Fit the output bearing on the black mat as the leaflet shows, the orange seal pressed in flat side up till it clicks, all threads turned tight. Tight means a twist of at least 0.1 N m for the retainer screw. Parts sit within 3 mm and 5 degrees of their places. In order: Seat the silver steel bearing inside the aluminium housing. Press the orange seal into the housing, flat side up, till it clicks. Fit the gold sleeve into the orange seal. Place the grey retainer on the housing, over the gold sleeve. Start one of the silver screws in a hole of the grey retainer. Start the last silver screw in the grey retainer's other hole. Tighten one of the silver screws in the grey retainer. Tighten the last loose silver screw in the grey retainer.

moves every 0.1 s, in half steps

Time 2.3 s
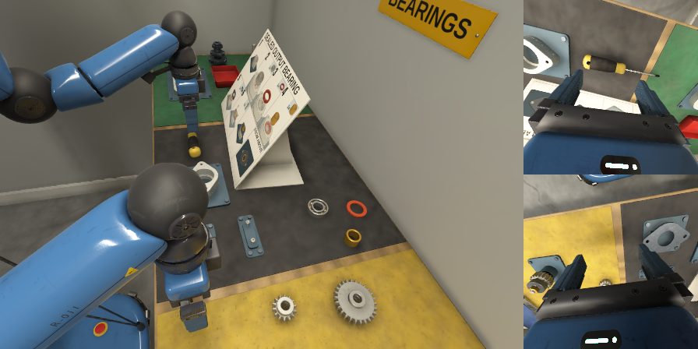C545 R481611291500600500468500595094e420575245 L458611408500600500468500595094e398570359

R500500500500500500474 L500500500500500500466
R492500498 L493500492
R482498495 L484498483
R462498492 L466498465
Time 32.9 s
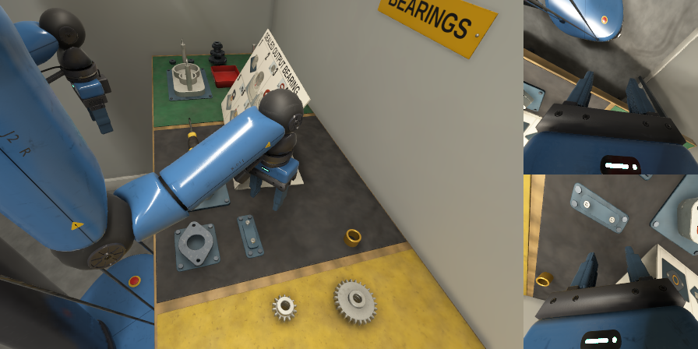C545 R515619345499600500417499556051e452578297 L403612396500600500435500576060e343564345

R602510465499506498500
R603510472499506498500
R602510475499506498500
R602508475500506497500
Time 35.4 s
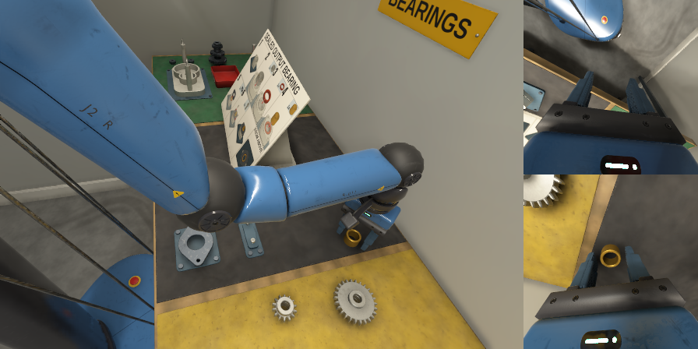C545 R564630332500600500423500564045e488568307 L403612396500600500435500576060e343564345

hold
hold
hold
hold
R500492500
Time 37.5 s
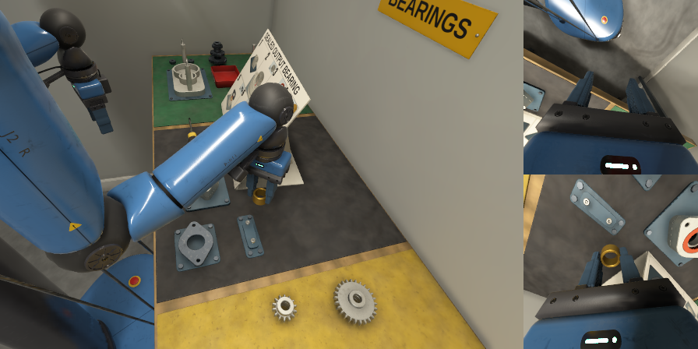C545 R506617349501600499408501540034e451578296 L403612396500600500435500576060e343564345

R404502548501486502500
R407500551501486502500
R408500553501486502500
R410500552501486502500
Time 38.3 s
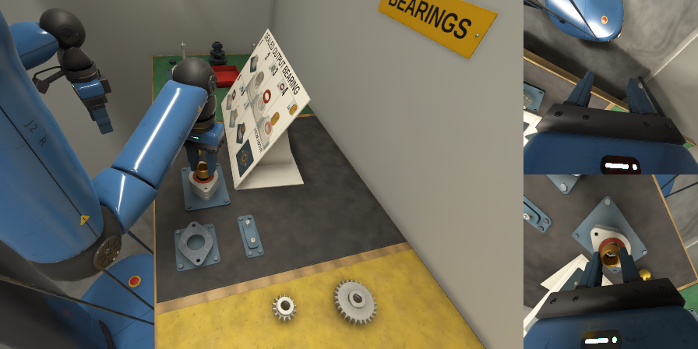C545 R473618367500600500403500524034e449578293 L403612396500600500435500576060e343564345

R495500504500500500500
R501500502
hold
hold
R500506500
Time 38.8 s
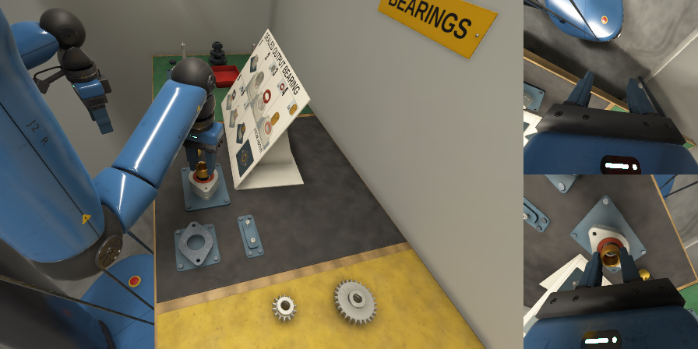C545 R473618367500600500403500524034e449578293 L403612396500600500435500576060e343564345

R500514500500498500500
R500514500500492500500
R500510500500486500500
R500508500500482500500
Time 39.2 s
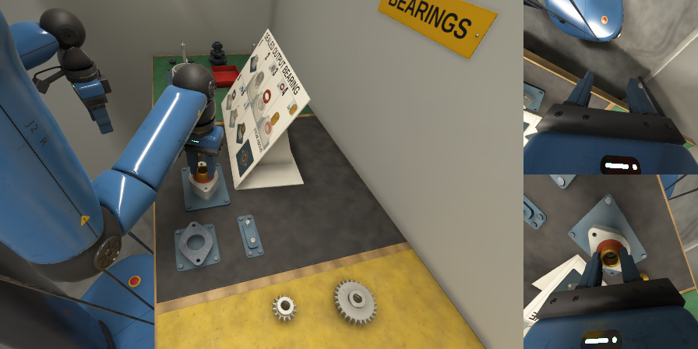C545 R473621367500600500401500517034e449578293 L403612396500600500435500576060e343564345

R500508500500480500500
R500508500500482500500
R500506500500486500500
hold
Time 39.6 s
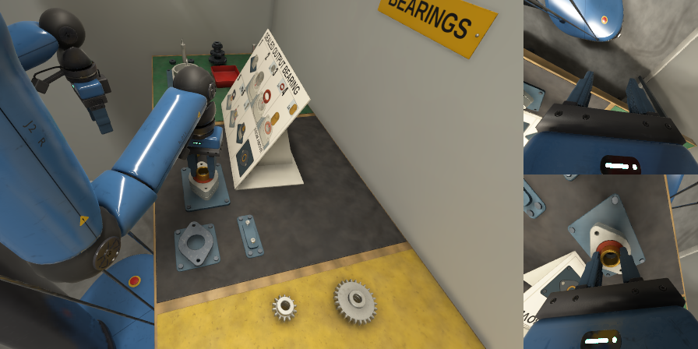C545 R473622367500600500400500505034e449578293 L403612396500600500435500576060e343564345

hold
R501500502
hold
hold
hold
R500500500
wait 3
R500500500500500500512
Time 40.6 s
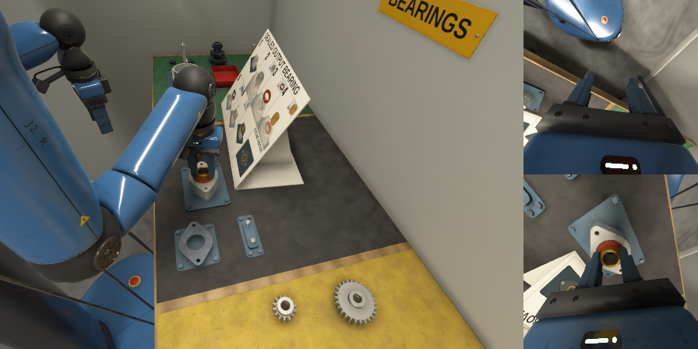C545 R473622367500600500400500504034e449578293 L403612396500600500435500576060e343564345

hold
hold
hold
hold
R500496500
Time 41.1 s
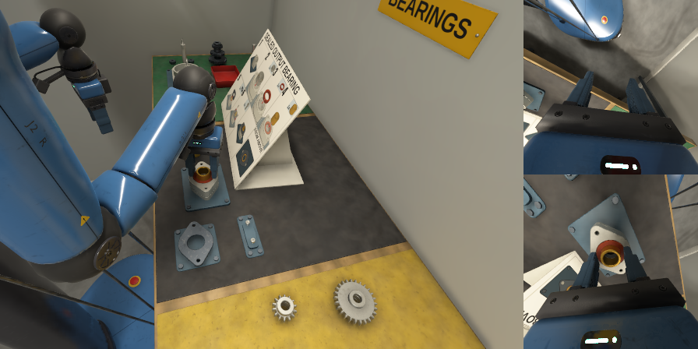C545 R473622367500600500400500504046e449578293 L403612396500600500435500576060e343564345

R500492497
R500484497
R500476500500500500540
R501478486500496500540
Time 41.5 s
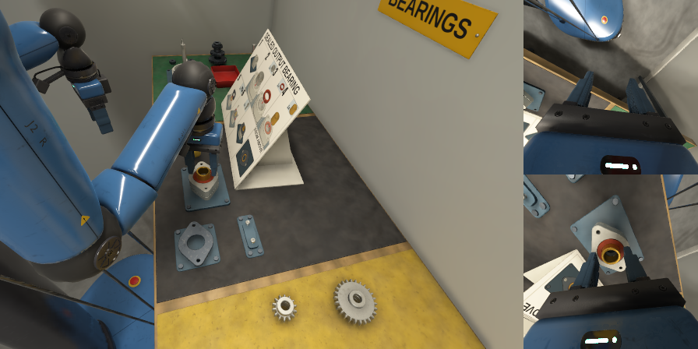C545 R473618367500600500400500504046e449578293 L403612396500600500435500576060e343564345

R501490462500492500540
R503498434500486500536
R504500410500482500500
R504504398500480500500
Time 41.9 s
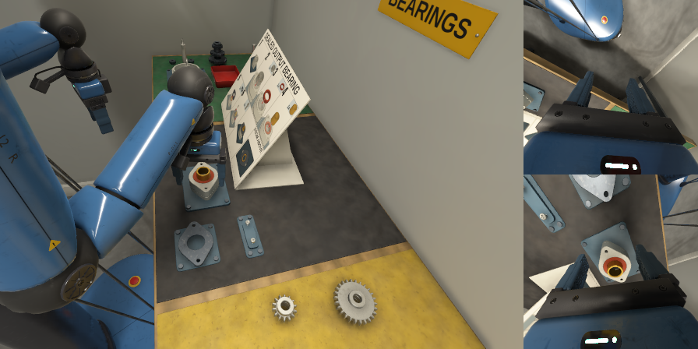C545 R474617353500600500400500494086e444577281 L403612397500600500435500576060e343564345

R504510398500478500500
R504518401500478500500
R504524407499480498500
R502522426499484498500
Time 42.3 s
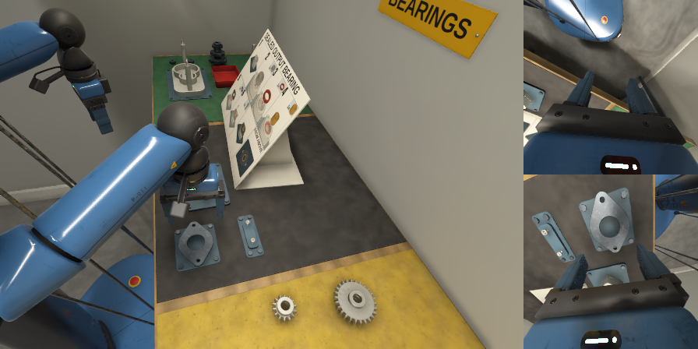C545 R475621331500600500402500478089e429571266 L403612396500600500435500576060e343564345

R502516453499490498500
R502510475
R502504490500498500500
hold
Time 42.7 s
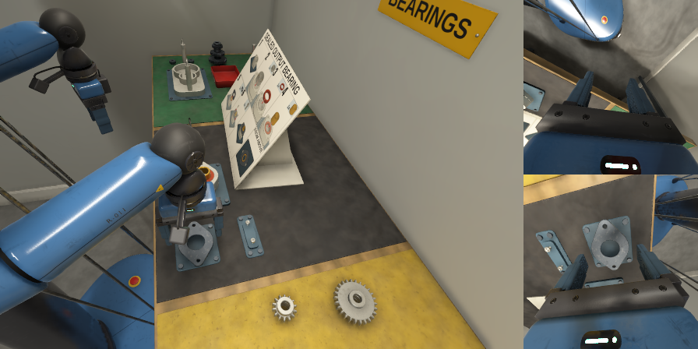C545 R475623324500600500404500473089e422568264 L403612396500600500435500576060e343564345

hold
R500502500
R500514497500498500500
R502528496500494500500
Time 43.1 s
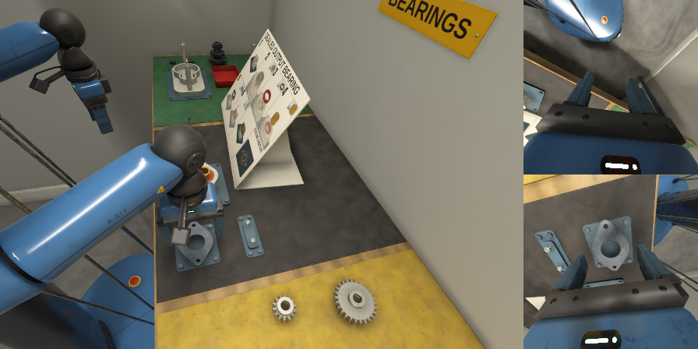C545 R475625324500600500404500472089e422568264 L403612396500600500435500576060e343564345

R500530497
R502524499
R500514500
hold
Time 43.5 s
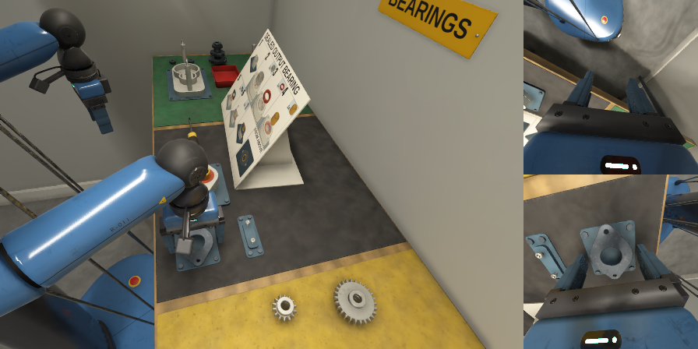C545 R476630323500600500404500470089e422568264 L403612396500600500435500576060e343564345

hold
R500500500500500500474
hold
hold
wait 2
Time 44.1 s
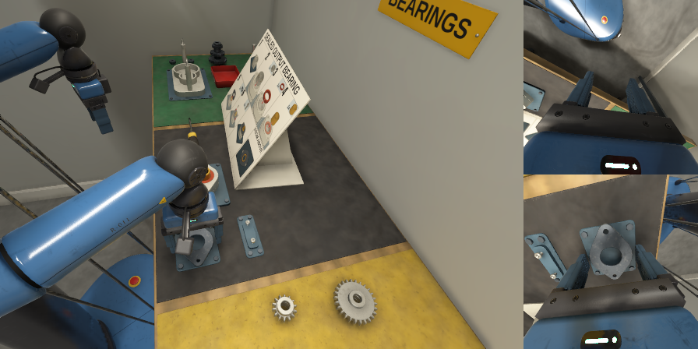C545 R475630323500600500404500470076e422568264 L403612396500600500435500576060e343564345

hold
hold
hold
R500492500
R500484500
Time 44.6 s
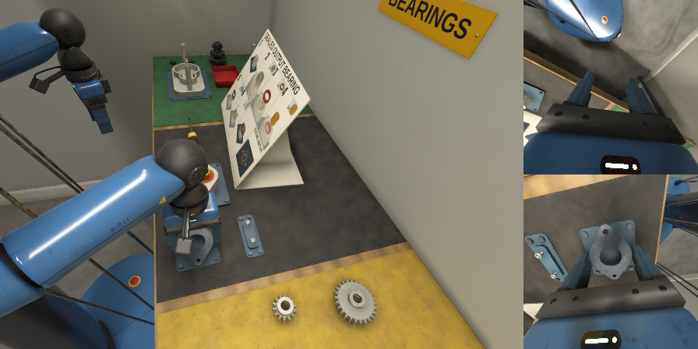C545 R476630323500600500404500470073e422568264 L403612396500600500435500576060e343564345

R500470500
R500458500
R498452504
R499452514
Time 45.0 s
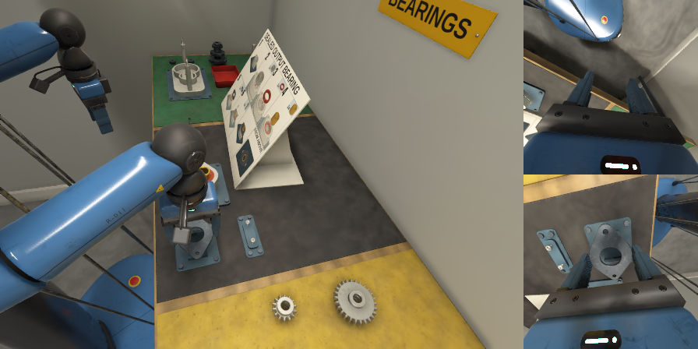C545 R475621324500600500404500470073e422569264 L403612396500600500435500576060e343564345

R499468538
R498486562
R497496582500502500500
R496500593
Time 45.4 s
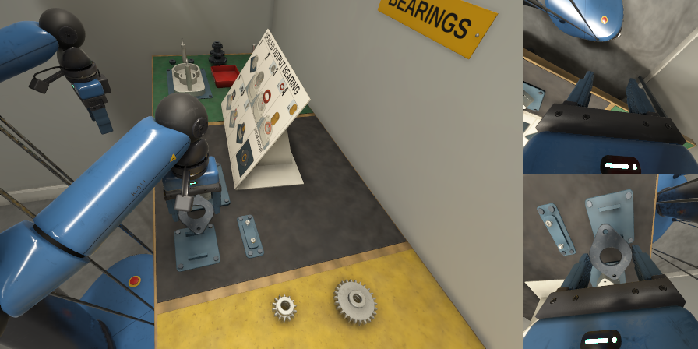C545 R475617336501600500404501471073e434573269 L403612396500600500435500576060e343564345

R494500597
R493498596
R494498590500502500500
R496498581
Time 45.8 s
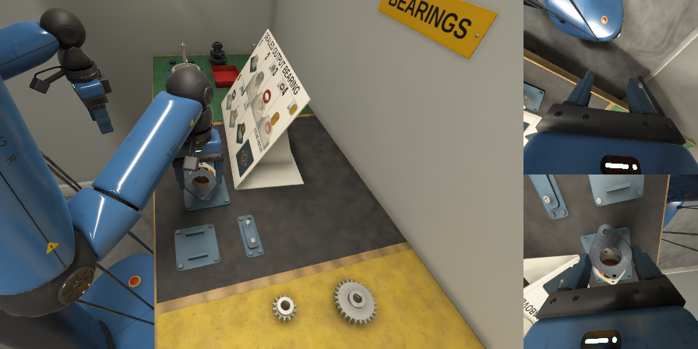C545 R474617358501600499404500472073e446577285 L403612396500600500435500576060e343564345

R497498558
R499498535501500502500
R499498517
hold
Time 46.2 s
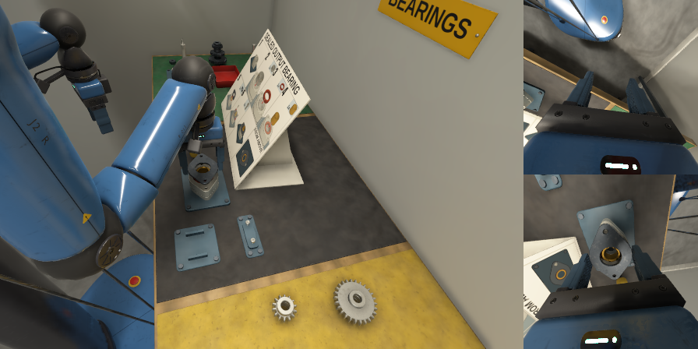C545 R473617367500600500404500472073e449578293 L403612396500600500435500576060e343564345

hold
hold
R500502500
R500506500
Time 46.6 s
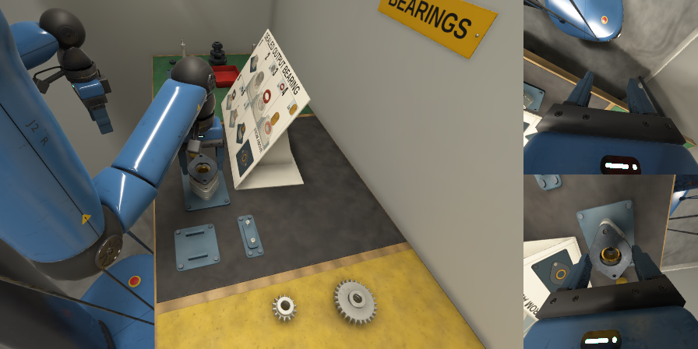C545 R473617367500600500404500472073e449578293 L403612396500600500435500576060e343564345

R502510499500498500500
R502514499
R499518498
R499520498
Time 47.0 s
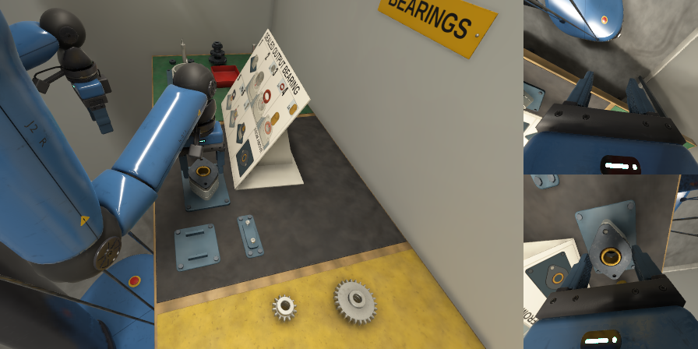C545 R473621367500600500404500471073e448578292 L403612396500600500435500576060e343564345

R500516500
R500508500
R500502500
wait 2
R500502500500500500512
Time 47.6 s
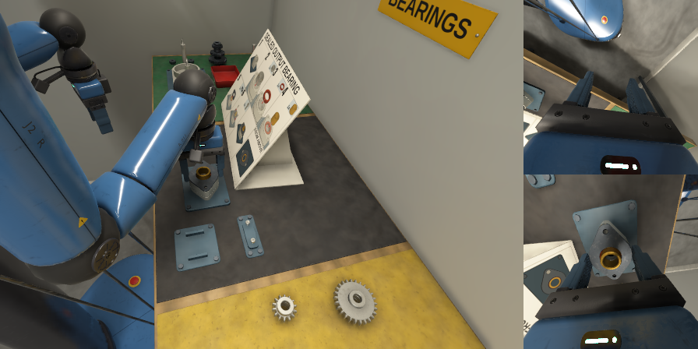C545 R473623367500600500404500471073e448578292 L403612396500600500435500576060e343564345

hold
hold
hold
R500494500
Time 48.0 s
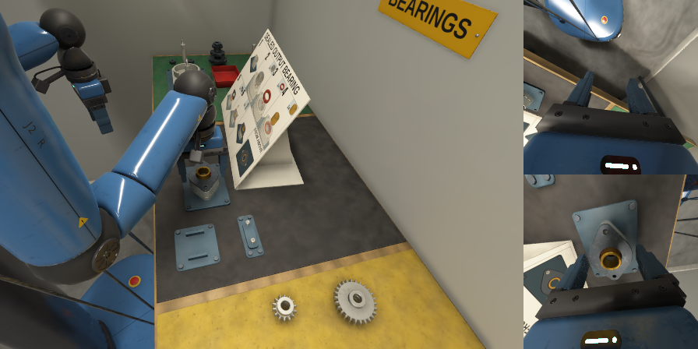C545 R473623367500600500404500471085e448578292 L403612396500600500435500576060e343564345

R500486500
R500478500
R500470500
R503474495500496500460
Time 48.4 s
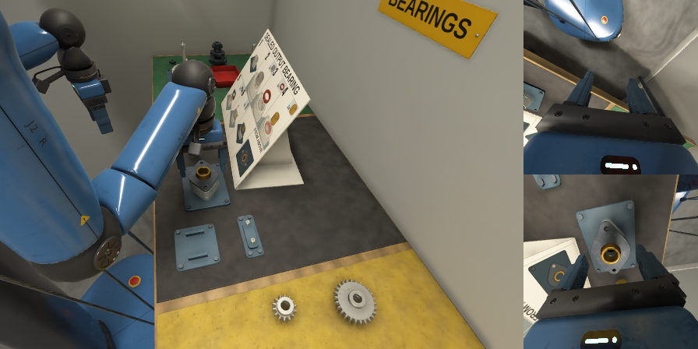C545 R473618367500600500404500471085e449578293 L403612396500600500435500576060e343564345

R511486485500488500460
R519496476500478500460
R527500466500470500460
R533502461500466500462
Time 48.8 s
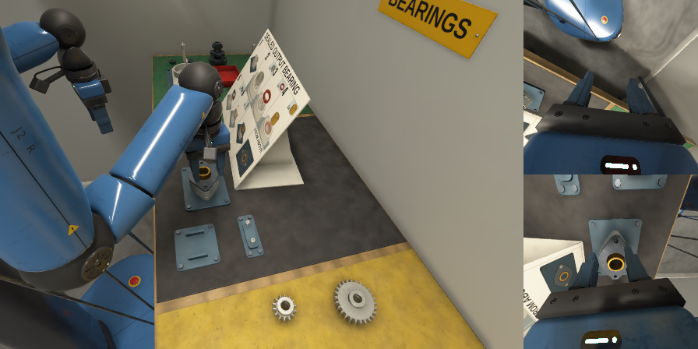C545 R478617361500600500411500454045e447578290 L403612396500600500435500576060e343564345

R534500460500464500500
R533500458499462498500
R533500458499462498500
R533502458500464500500
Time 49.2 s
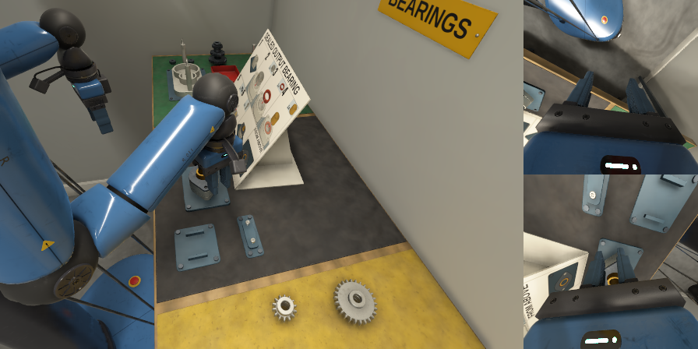C545 R486617351500600500428500430025e444577286 L403612396500600500435500576060e343564345

R533504461500464500500
R533504461499464498500
R533506458499464498500
R533508458500462500500
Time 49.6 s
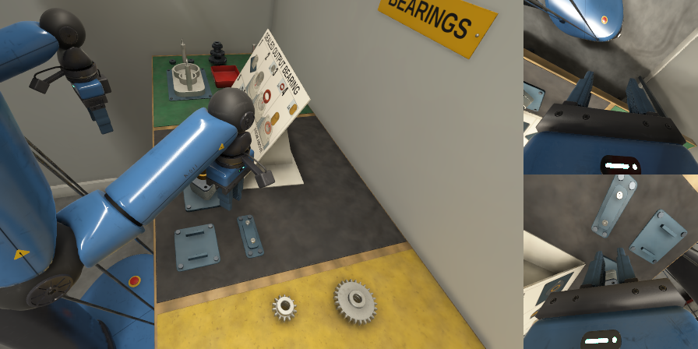C545 R493619342500600500450500413025e441577285 L403612396500600500435500576060e343564345

R534510460500462500500
R534512460499464498500
R533512458500464497500
R531512460500464500500
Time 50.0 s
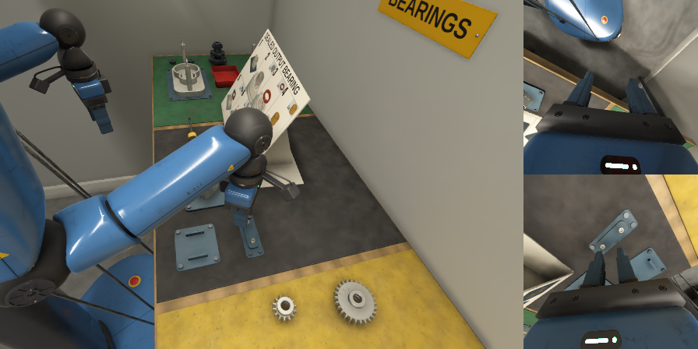C545 R501621333500600500477500403025e438577285 L403612396500600500435500576060e343564345

R530512461500466500500
R526510469499472498500
R517506480499480498500
R509502489500488500500
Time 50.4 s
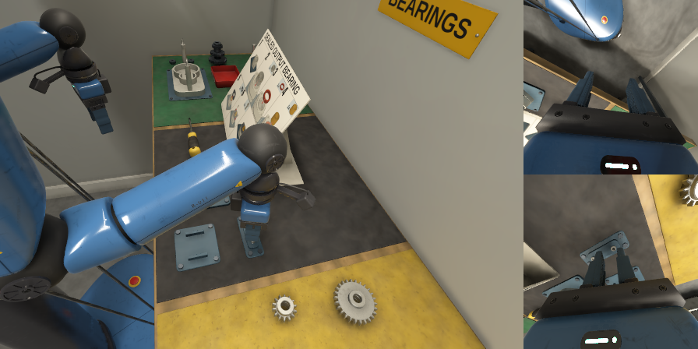C545 R505623327500600500496500400025e437577287 L403612396500600500435500576060e343564345

hold
hold
R500500500
hold
R500506497
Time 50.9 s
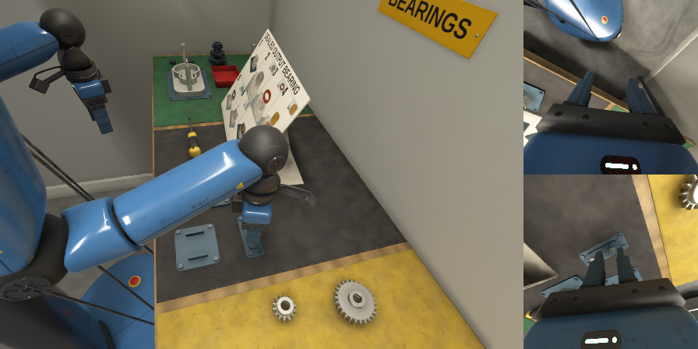C545 R506623327500600500497500400025e437577287 L403612396500600500435500576060e343564345

R500520494
R500528494
R500528497
R500520500
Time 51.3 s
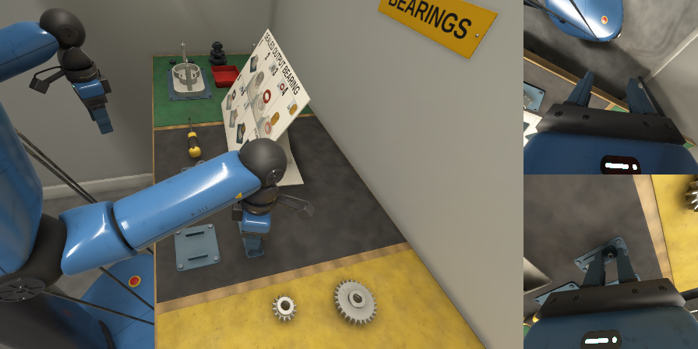C545 R506629326499600500496500400025e436577287 L403612396500600500435500576060e343564345

R500508500
hold
hold
R500500500499500498476
hold
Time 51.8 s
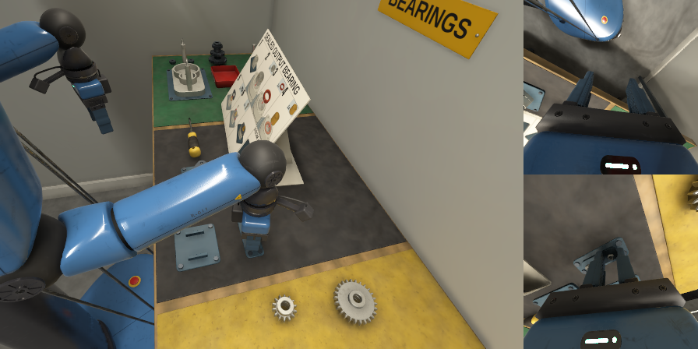C545 R506630326500600500496500400025e436577287 L403612396500600500435500576060e343564345

hold
hold
hold
hold
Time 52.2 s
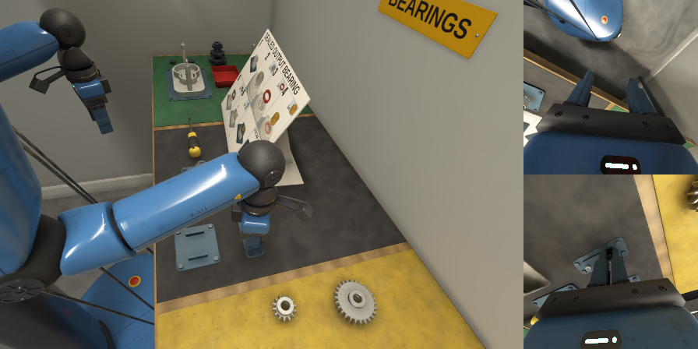C545 R506630326500600500496500400010e436577287 L403612396500600500435500576060e343564345

hold
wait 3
R500490500
R500482500
R500474500
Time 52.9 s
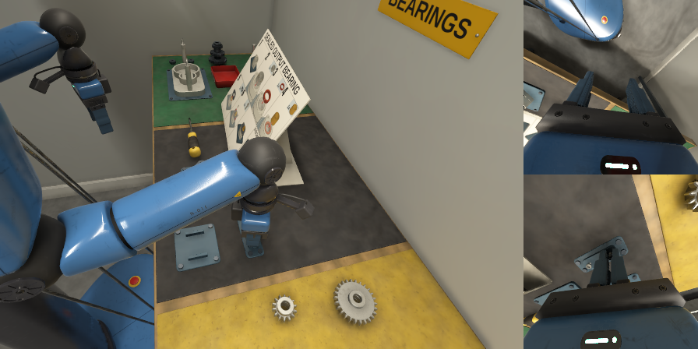C545 R506628326500600500496500400010e436577287 L403612396500600500435500576060e343564345

R500466500
R497458503500498500500
R491456508501496502500
R476470518501488502500
